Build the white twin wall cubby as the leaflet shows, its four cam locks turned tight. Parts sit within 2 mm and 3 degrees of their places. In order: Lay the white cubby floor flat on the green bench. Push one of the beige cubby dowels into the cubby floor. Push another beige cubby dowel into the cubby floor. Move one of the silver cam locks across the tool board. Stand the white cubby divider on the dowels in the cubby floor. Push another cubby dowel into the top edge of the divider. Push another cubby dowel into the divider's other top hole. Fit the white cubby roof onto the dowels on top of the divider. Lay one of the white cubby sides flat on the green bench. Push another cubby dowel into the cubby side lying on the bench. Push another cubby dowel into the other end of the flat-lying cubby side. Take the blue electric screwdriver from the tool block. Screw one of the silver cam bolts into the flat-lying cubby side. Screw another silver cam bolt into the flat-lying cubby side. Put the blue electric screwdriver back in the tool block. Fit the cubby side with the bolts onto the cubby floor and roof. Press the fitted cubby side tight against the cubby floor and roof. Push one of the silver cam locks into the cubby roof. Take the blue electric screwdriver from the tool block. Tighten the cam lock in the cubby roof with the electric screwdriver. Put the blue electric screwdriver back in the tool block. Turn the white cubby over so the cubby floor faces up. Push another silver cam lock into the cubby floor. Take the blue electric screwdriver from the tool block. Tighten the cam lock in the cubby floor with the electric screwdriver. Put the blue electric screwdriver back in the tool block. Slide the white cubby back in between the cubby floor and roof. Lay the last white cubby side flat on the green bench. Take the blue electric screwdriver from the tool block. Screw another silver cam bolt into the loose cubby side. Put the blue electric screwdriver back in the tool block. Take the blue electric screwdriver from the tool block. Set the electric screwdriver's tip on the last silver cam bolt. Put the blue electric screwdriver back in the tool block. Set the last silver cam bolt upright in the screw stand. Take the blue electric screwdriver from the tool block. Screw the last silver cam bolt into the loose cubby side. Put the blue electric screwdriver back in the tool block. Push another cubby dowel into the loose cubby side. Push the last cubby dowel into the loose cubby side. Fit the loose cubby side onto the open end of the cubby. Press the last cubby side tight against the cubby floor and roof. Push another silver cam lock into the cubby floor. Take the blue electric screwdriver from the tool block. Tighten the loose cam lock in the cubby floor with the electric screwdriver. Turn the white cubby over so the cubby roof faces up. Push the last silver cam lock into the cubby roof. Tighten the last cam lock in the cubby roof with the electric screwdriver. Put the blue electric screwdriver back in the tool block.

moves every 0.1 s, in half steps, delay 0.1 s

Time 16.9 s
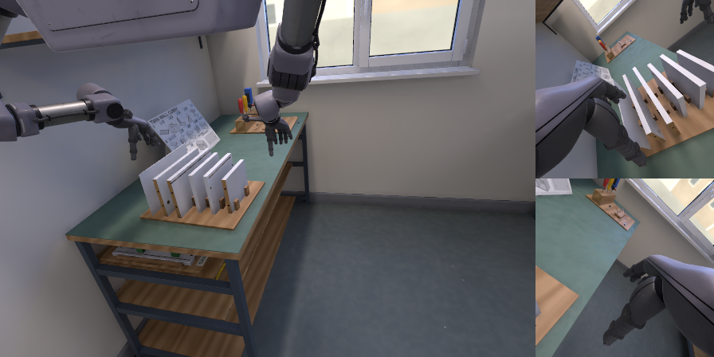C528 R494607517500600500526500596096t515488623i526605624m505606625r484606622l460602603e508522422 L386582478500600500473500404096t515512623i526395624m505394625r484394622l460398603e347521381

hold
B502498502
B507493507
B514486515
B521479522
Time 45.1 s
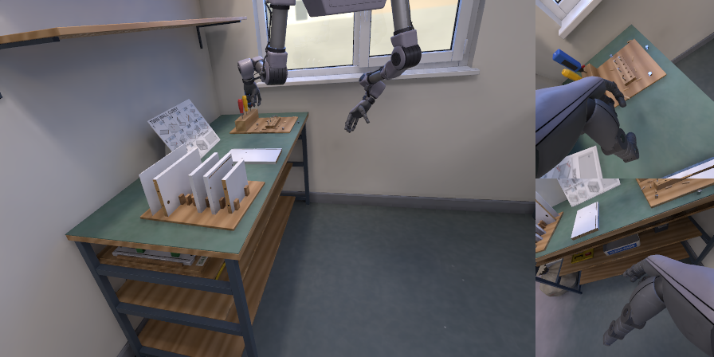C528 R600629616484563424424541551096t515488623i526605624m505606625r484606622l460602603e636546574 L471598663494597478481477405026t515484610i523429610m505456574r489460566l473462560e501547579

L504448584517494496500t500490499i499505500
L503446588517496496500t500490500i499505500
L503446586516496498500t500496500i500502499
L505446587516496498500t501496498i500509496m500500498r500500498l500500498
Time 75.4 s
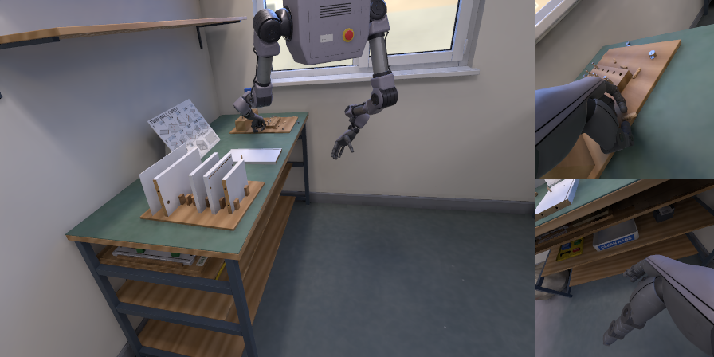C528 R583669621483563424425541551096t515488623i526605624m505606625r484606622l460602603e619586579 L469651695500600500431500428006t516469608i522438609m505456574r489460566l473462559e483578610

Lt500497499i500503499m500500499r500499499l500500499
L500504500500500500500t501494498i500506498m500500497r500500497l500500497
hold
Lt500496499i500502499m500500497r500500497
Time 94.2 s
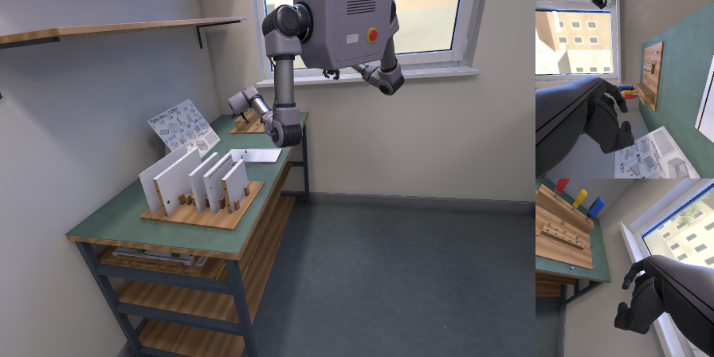C528 R585580704510593534441478577013t515527609i523566610m505543574r489540566l473537560e632577610 L449597609442557559442521422006t516469608i522438610m505457574r489460566l473462559e505587497

R500476530
R500496506503500499500
hold
hold
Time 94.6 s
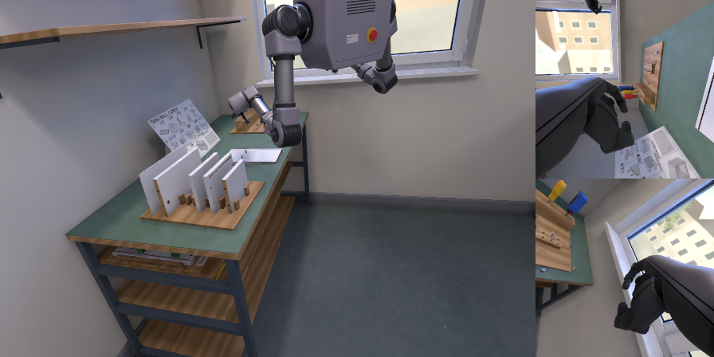C528 R585575710512591541442473577013t515527609i523566610m505543574r489540566l473537560e630577612 L449597609443557559442521422006t516469608i522438610m505457574r489460566l473462559e505587497

B501499502
B503497510
B506495522
B509493534
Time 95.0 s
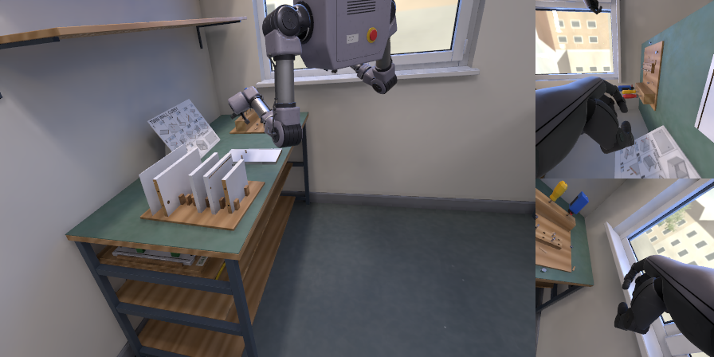C528 R582575712511590541441473576013t515527609i523566610m505543574r489540566l473537560e628577615 L448597608441557557443521421006t516469608i522438610m505457574r489460566l473462559e507587497

B512490543
B515488553
B517487561
B519485569
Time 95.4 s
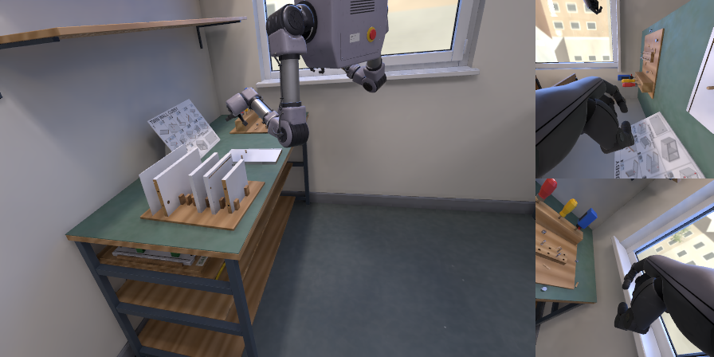C528 R559575720506590542431473567013t515527609i523566610m505543574r489540566l473537560e616577632 L440597598434557549454521414006t516469608i522438610m505457574r489460566l473462559e514587497

B521484575
B521483577
B522483579
B522483579
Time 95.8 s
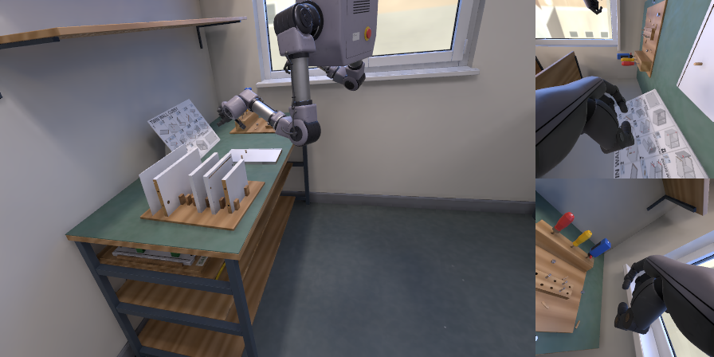C528 R519575726496590542418473550013t515527609i523566610m505543574r489540566l473537560e593577653 L430597581425557533475522406006t516469608i522438610m505457574r489460566l473462559e525587498

B522484578
B521484575
B519485569
B517487562
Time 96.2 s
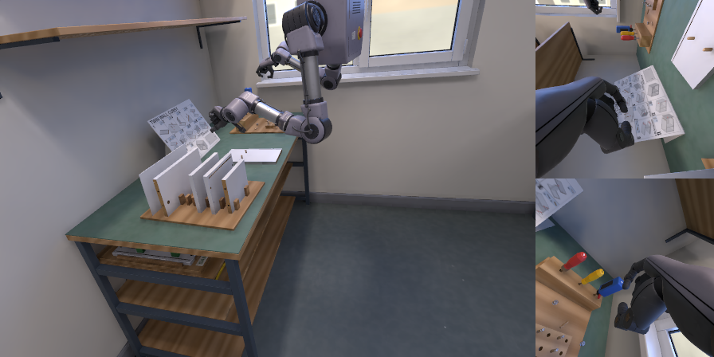C528 R478575723487590541408473530013t515527609i523566610m505543574r489540566l473537560e568577668 L424597561419557515497522402006t516469608i522438610m505457574r489460566l473462559e536587502

B515488555
B512490544
B510492536
B506495524
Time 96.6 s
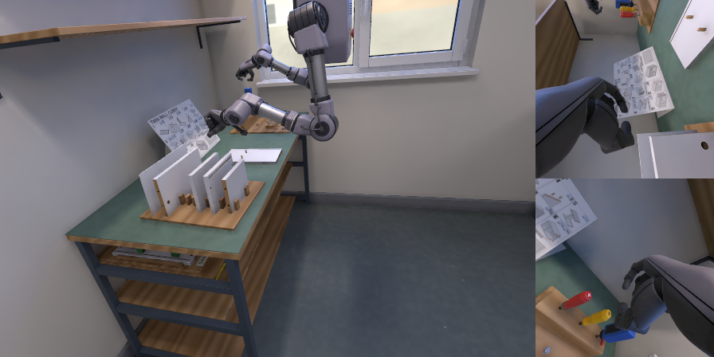C528 R451575715481590538405473516013t515527609i523566610m505543574r489540566l473537560e550577675 L423597547418557503512521403006t516469608i522438610m505457574r489460566l473462559e542587506

B503497512
hold
hold
hold
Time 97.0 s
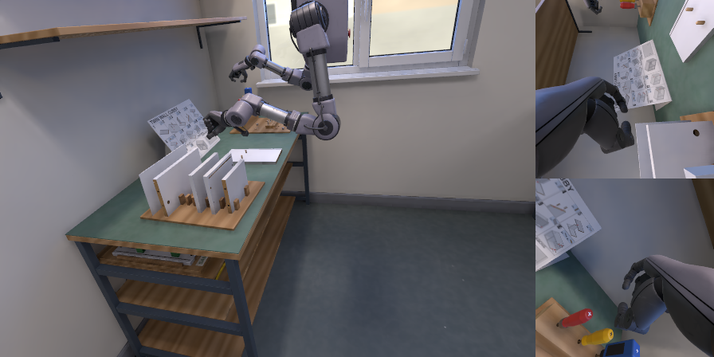C528 R446575713479590537404473512013t515527609i523566610m505543574r489540566l473537560e548577676 L423597545418557500515521404006t516469608i522438610m505457574r489460566l473462559e543587507

hold
R525534502492498494500
R552570504484498487500
R567582506480498485500
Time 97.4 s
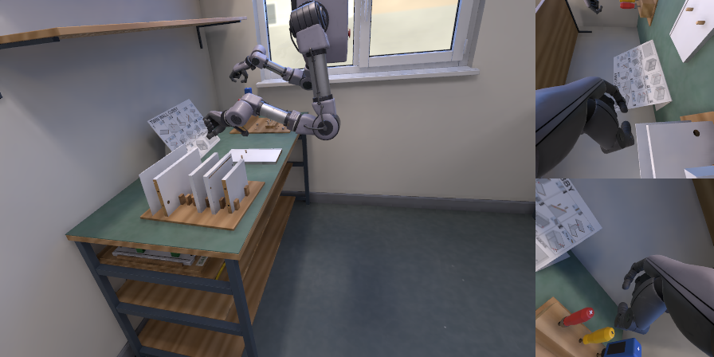C528 R449580713482592534404476513013t515527609i523566610m505543574r489540566l473537560e555575680 L423597544418557500515521403006t516469608i522438610m505457574r489460566l473462559e543587507

R568580502478498485500
R569574500478498485500
R572570497476500484500
R578568495475502481500
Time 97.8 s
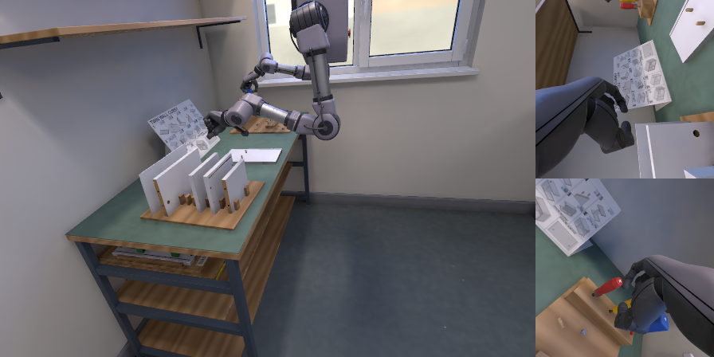C528 R465597713493598519402490514013t515527609i523566610m505543574r489540566l473537560e573566690 L423597544418557500515521403006t516469608i522438610m505457574r489460566l473462559e543587507

R576562495475504481500
R562552502480510485500
R547544513485516489500
R528536527490524494500
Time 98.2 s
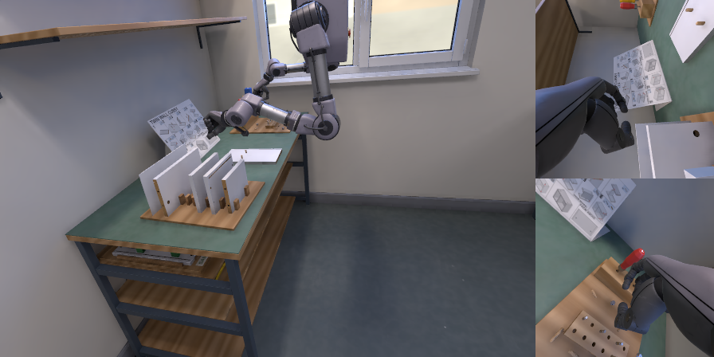C528 R480610712505600503402505520013t515527609i523566610m505543574r489540566l473537560e583556696 L423597545418557500515521403006t516469608i522438610m505457574r489460566l473462559e543587507

R510526539496530498500
R498520547500534500500
R493520549502534501500
R492520546503536503500
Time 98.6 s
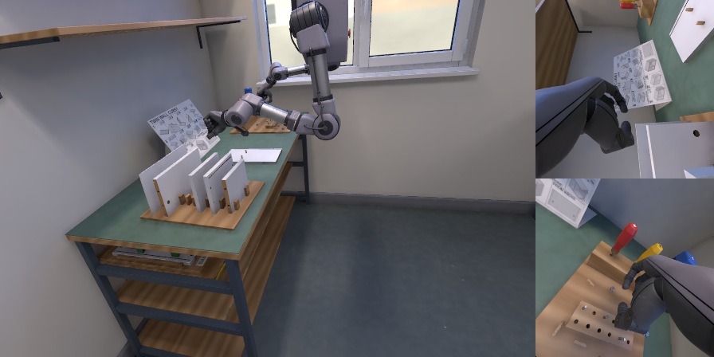C528 R482615721507600498409507541013t515527609i523566610m505543574r489540566l473537560e580560693 L423597544418557500515521403006t516469608i522438610m505457574r489460566l473462559e543587507

R493522543503536503500
R493524538502536501500
R493526534502536501500
R492526529501538503500
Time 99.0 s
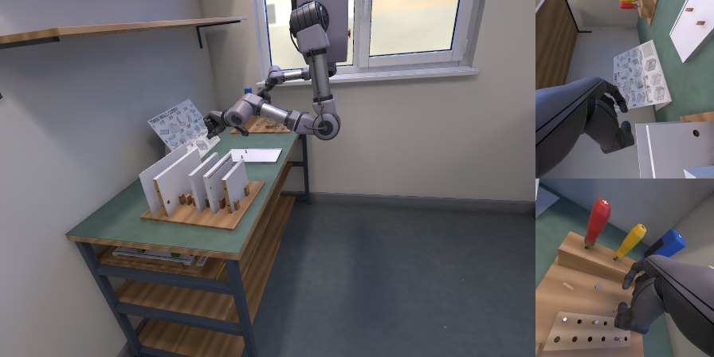C528 R481620730505600497423505564013t515527609i523566610m505543574r489540566l473537560e574568687 L423597545418557500515521403006t516469608i522438610m505457574r489460566l473462559e543588507

R494528526503538503500
R493530521502536501500
R491532518502536501500
R489530511502536501500
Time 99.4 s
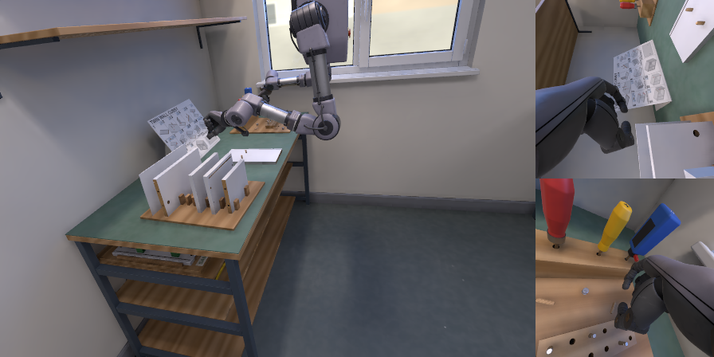C528 R479626735502600497444504583013t515527609i523566610m505543574r489540566l473537560e565575680 L423597544418557500515521403006t516469608i522438610m505457574r489460566l473462559e543588507

R487532505502536501500
R484534498502536501500
R478534491502536501500
R473532482502536501500
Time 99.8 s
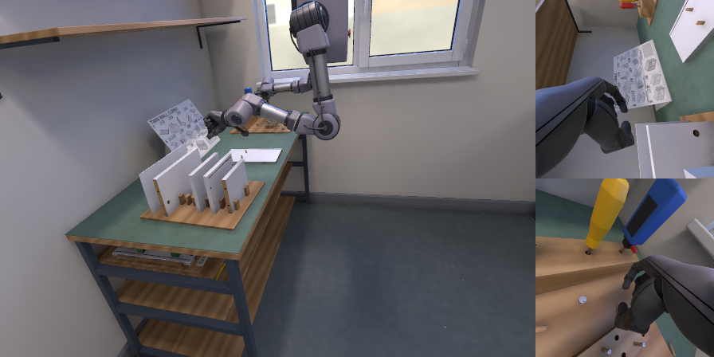C528 R476634736500600497468503595013t515527609i523566610m505543574r489540566l473537560e553580672 L423597545418557500515521403006t516469608i522438610m505457574r489460566l473462559e543588507

R469530476503536499500
R465528468504532500500
R464524466504528500500
R476516475503520499500
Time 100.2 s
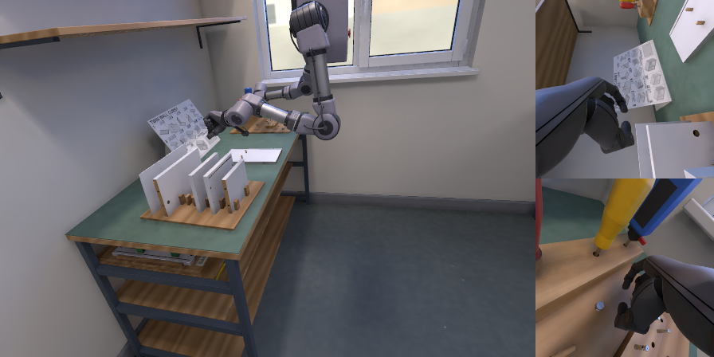C528 R469640730499600499493501600013t515527609i523566610m505543574r489540566l473537560e540582663 L423597545418557500515521403006t516469608i522438610m505457574r489460566l473462559e543588507

R486508488503512499500
R495504496
hold
hold
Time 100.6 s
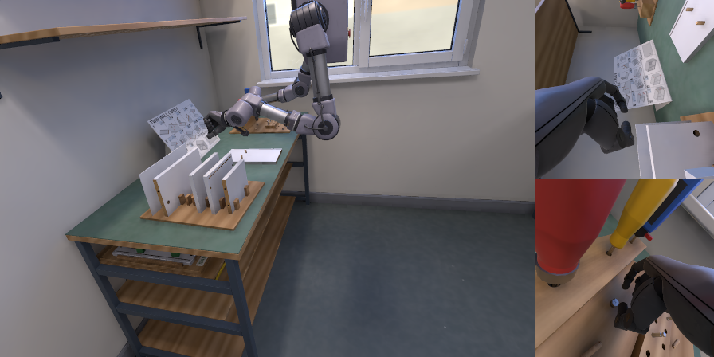C528 R466642727500600500501500600013t515527609i523566610m505543574r489540566l473537560e536582661 L423597545418557500515521403006t516469608i522438610m505457574r489460566l473462559e543587507

hold
hold
hold
R502516501
R502532501
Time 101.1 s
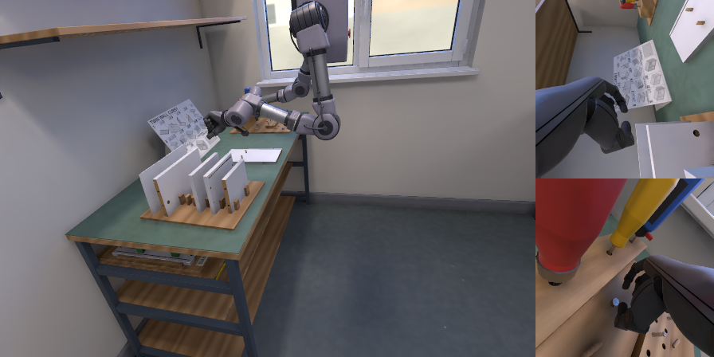C528 R466643727500600500501500600013t515527609i523566610m505543574r489540566l473537560e536582661 L423597545418557500515521403006t516469608i522438610m505457574r489460566l473462559e543587507

R501532498
R500526500
R500520500
R500518500
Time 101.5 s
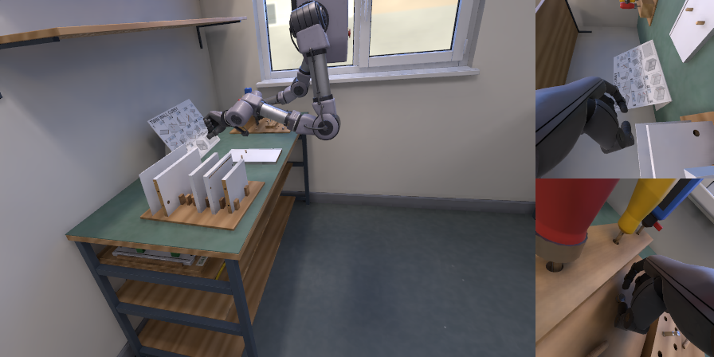C528 R466649727500600500501500600013t515527609i523566610m505543574r489540566l473537560e534581660 L423597545418557500515521403006t516469608i522438610m505457574r489460566l473462559e543587507

R500512500
hold
hold
Rt500503500i500498500
Rt500506500i500495500
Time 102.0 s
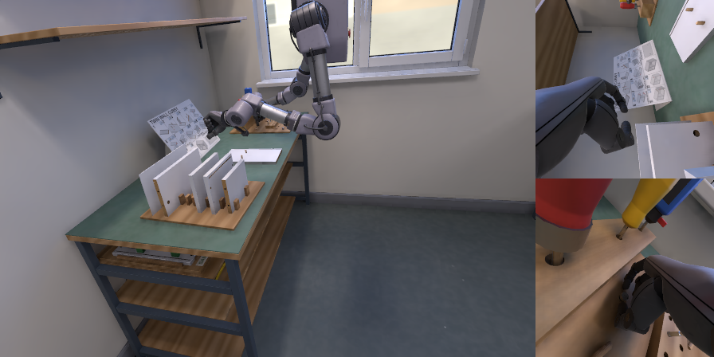C528 R466650728500600500501500600012t516527609i523566610m505543574r489540566l473537560e533581660 L423597545418557500515521403006t516469608i522438610m505457574r489460566l473462559e543587507

hold
Ri500495500
Ri500495500
Rt500501500i500495500
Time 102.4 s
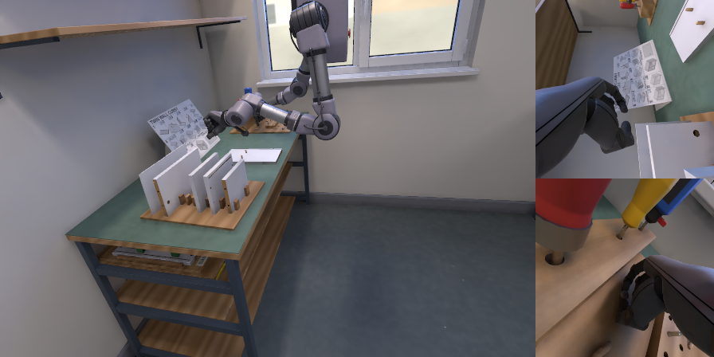C528 R466650727500600500501500600004t516533609i522560610m505543574r489540566l473537560e533581660 L423597545418557500515521403006t516469608i522438610m505457574r489460566l473462559e543587507

Rt500497500i500499500
Rt500501498i500498498m500500499r500500499l500500499
Rt501503498i500497498m500500497r500500497l500500497
Ri500497498
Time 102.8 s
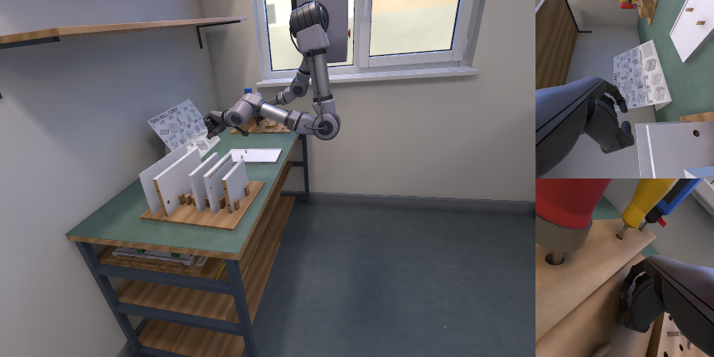C528 R466651727500600500501500600004t516532608i522557609m505543573r489540565l473538558e533581660 L423597544418557500515521403006t516469608i522438610m505457574r489460566l473462559e543587507

Rt501504499i500496498m500500497r500500497
Rt500504499m500500497r500500497l500500498
Rm500500497l500500498
Ri500496499m500500497r500500497l500500498
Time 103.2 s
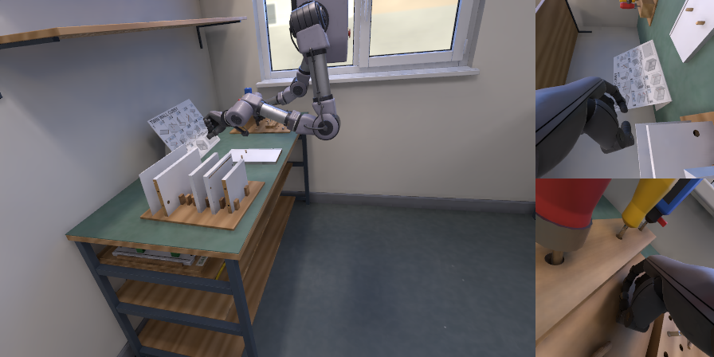C528 R466651727500600500501500600003t515533608i522557609m505544569r489540561l473538555e533581660 L423597545418557500515521403006t516469608i522438610m505457574r489460566l473462559e543587507

Rm500500497r500501497l500501498
Rm500500497l500501498
R500492500
R500486500m500501498r500501499l500501499
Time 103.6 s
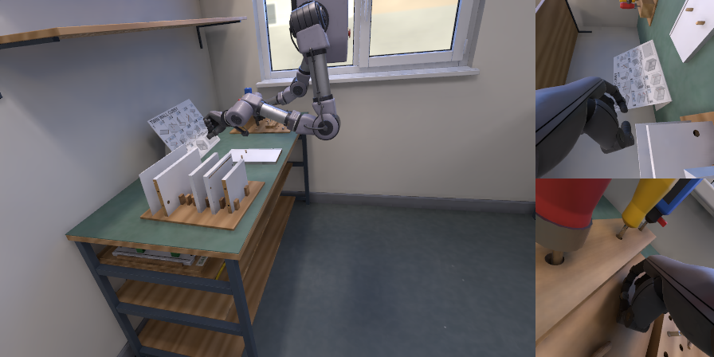C528 R466650727500600500501500600002t515533608i522557609m505544566r488541558l473538553e534581660 L423597544418557500515521403006t516469608i522438610m505457574r489460566l473462559e543587507

R500482500
R500476500
R498464499
R500450500498500499500
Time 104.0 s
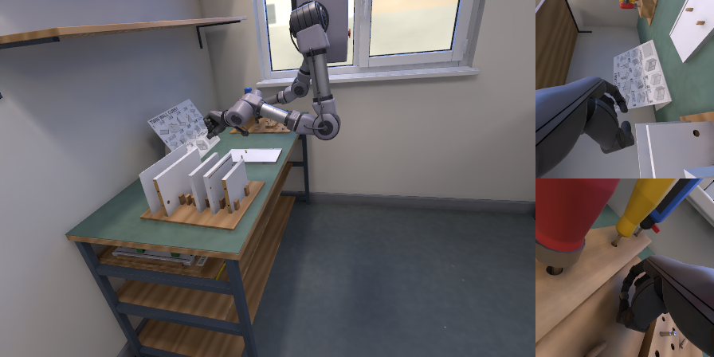C528 R466645727500600500501500600003t515533608i522557610m505545565r488542558l473539553e535582660 L423597544418557500515521403006t516469608i522438610m505457574r489460566l473462559e543587507

R500430500
R504420502
R517432496500498500500
R537454489500494500500
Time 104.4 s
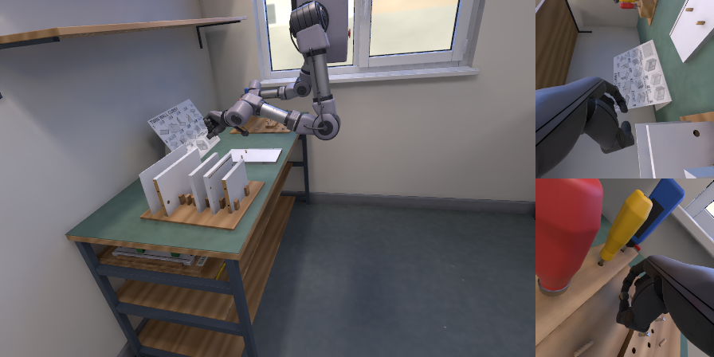C528 R468629727500600500500500600003t515533608i522557610m505545565r488542557l473539553e540582663 L423597545418557500515521403006t516469608i522438610m505457574r489460566l473462559e543587507

R559486483500490500500
R576510479500488500500
R583526476498488499500
R589534474498488499500
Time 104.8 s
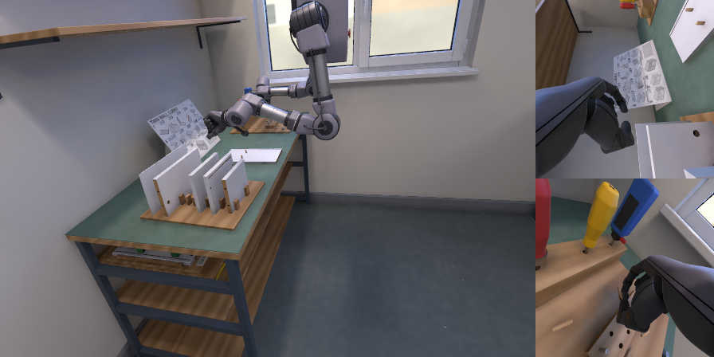C528 R482629723500600500492500600003t515533608i522557610m505545565r488542557l473539553e560583664 L423597544418557500515521403006t516469608i522438610m505457574r489460566l473462559e543587507

R593538474500486500500
R593538474500486500500
R592538475500486500500
R588538476500486500500
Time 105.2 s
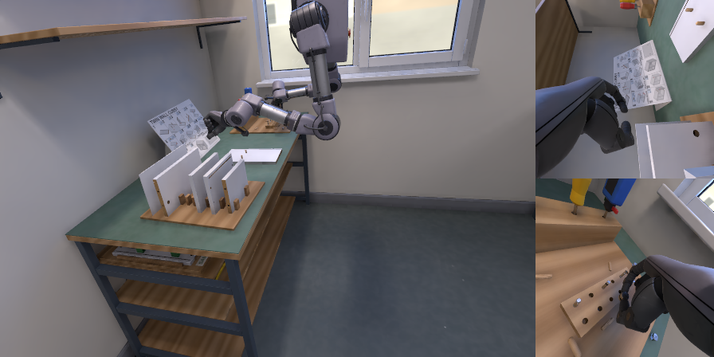C528 R502638717500600500482500598003t515533608i522557610m505545565r488542557l473539553e584579664 L423597544418557500515521403006t516469608i522438610m505457574r489460566l473462559e543587507

R578538478500488500500
R561540482498492499500
R537542489498494499500
R512538496
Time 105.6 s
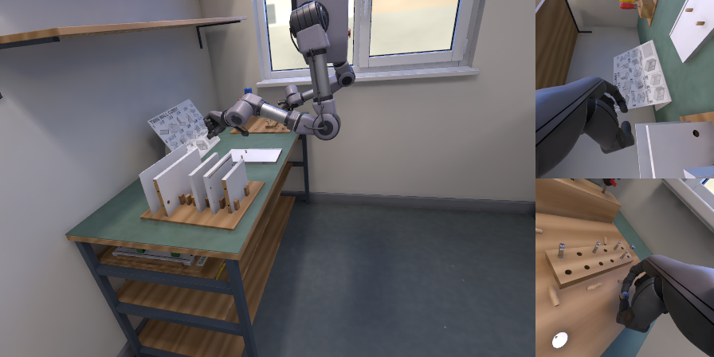C528 R516646714500600500475500597003t515533608i522557610m505545565r488542557l473539553e596575663 L423597545418557500515521403006t516469608i522438610m505457574r489460566l473462559e543587507

R500528500
R498518499
R500508500
hold
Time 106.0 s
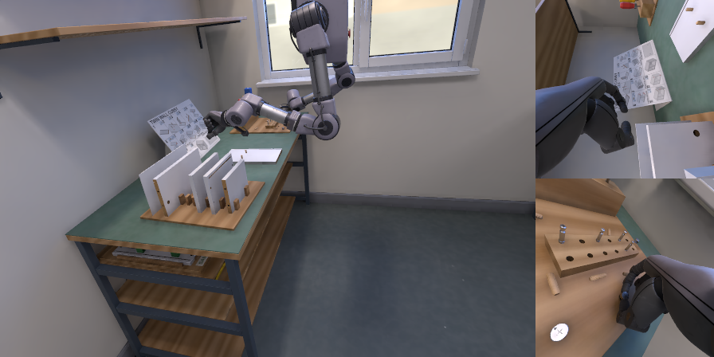C528 R516651714501600500474500597003t515533608i522557610m505545565r488542557l473539553e595576660 L423597544418557500515521403006t516469608i522438610m505457574r489460566l473462559e543587507

hold
Rt501502500i500498499
Rt500499500i500499500
Ri500501500
hold
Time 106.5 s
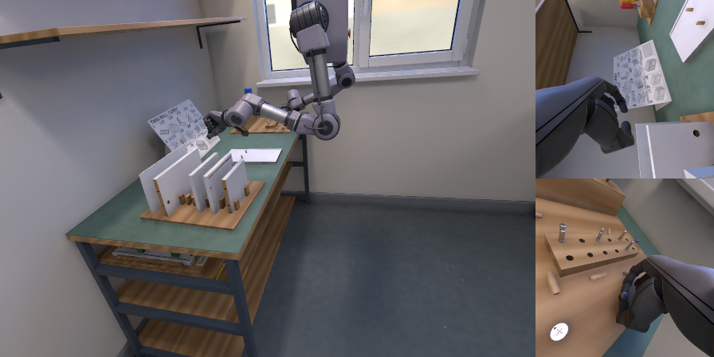C528 R516650714500600500474500597005t515531608i522557610m505545565r488542557l473539553e595576660 L423597545418557500515521403006t516469608i522438610m505457574r489460566l473462559e543587507

Rt500499500i500502500
hold
Rt500495500i501506500
Rt500495500i501507500m500499504r500499504l500499503
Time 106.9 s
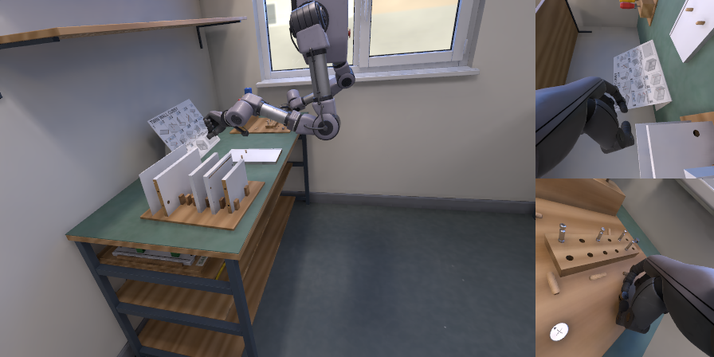C528 R516650714500600500474500597007t515530608i522560610m505545565r488542557l473539553e595576661 L423597545418557500515521403006t516469608i522438610m505457574r489460566l473462559e543587507

Rm500499507r500499505l500499505
Rt500499500m500499507r500498506
R500492500m500500505r500499505l500499504
R500478500m500500503
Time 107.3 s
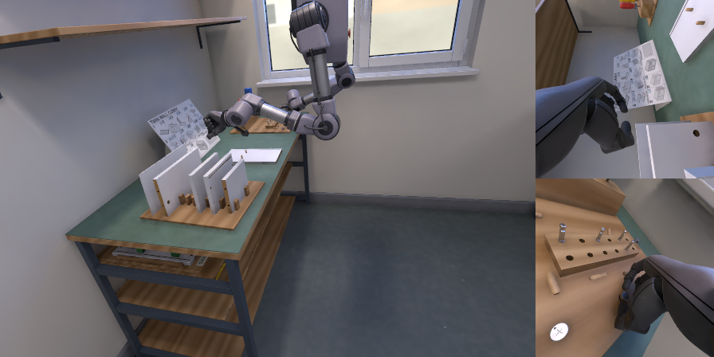C528 R516650714500600500474500597013t515526608i523566610m505543572r489540564l473538558e595576661 L423597544418557500515521403006t516469608i522438610m505457574r489460566l473462559e543587507

R500468500r500500502
R499464502
R500470500
R500480500
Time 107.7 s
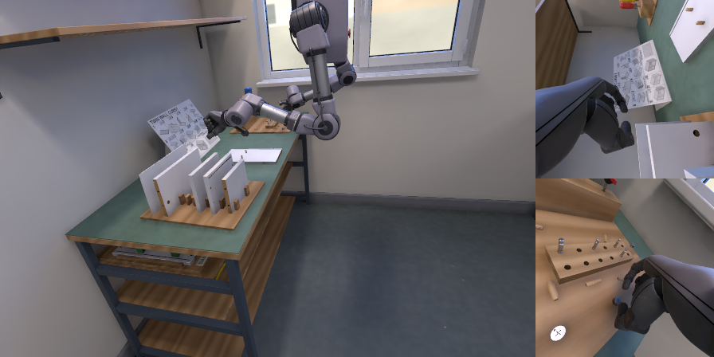C528 R516643714500600500474500597013t515526608i523566610m505543574r489540566l473537559e598573664 L423597545418557500515521403006t516469608i522438610m505457574r489460566l473462559e543587507

R500490500
hold
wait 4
Rt500500501i500502502m500500501
Rt500494508i501510510m500501512r500499505l500500501
